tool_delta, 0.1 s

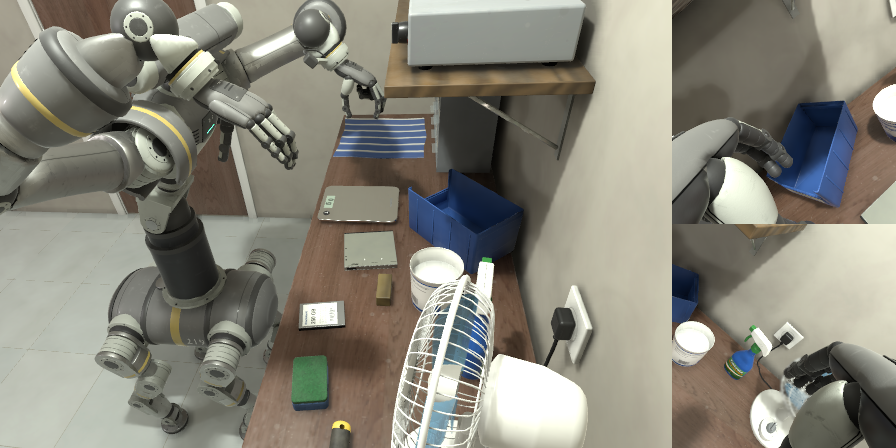R -134 300 551, 0 100 0, 99 0 -15, 81, tips 13 -10 103, 18 89 104, 3 90 105, -11 90 102, -24 88 86. L 22 423 934, -1 100 -9, -99 0 15, 47, tips 13 -11 104, 20 -71 106, 5 -71 105, -8 -34 55, -18 -33 50. Camera 763, -5 61 79, 100 8 0

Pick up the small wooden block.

R500500500 L530491544500504500502t500503500i500500500m500501500r499500500l500500499
